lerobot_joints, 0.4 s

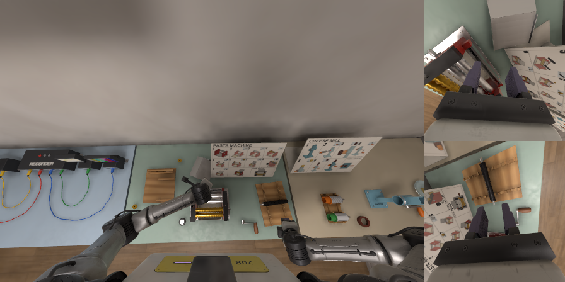R joints 18 68 -111 131 -15 -80 14, 89 -351 1105, 27 -27 -92, -96 -2 -28, 30. L joints 7 21 -67 107 1 -85 -61, 270 48 1056, 25 1 -97, 75 -63 19, 50. Torso joints 752. Base. Head 0 69. Camera 216 0 1875, 36 0 -93, 0 -100 0
{"right_j1.pos": 17.9, "right_j2.pos": 68.2, "right_j3.pos": -110.6, "right_j4.pos": 130.5, "right_j5.pos": -15.0, "right_j6.pos": -80.2, "right_j7.pos": 14.0, "right_grip.pos": 32, "left_j1.pos": 6.8, "left_j2.pos": 21.2, "left_j3.pos": -66.8, "left_j4.pos": 106.9, "left_j5.pos": 0.6, "left_j6.pos": -85.1, "left_j7.pos": -61.1, "left_grip.pos": 53, "t1.pos": 752.0, "forward.pos": 0.0, "left.pos": 0.0, "turn_left.pos": 0.0, "pan.pos": 0.1, "tilt.pos": 68.7}

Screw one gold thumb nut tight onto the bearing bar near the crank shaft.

{"right_j1.pos": 17.9, "right_j2.pos": 68.2, "right_j3.pos": -110.6, "right_j4.pos": 130.5, "right_j5.pos": -15.0, "right_j6.pos": -80.2, "right_j7.pos": 14.0, "right_grip.pos": 32, "left_j1.pos": 5.7, "left_j2.pos": 23.5, "left_j3.pos": -49.9, "left_j4.pos": 101.1, "left_j5.pos": 11.5, "left_j6.pos": -81.3, "left_j7.pos": -48.0, "left_grip.pos": 53, "t1.pos": 752.0, "forward.pos": 0.0, "left.pos": 0.1, "turn_left.pos": 0.0, "pan.pos": 0.3, "tilt.pos": 68.7}
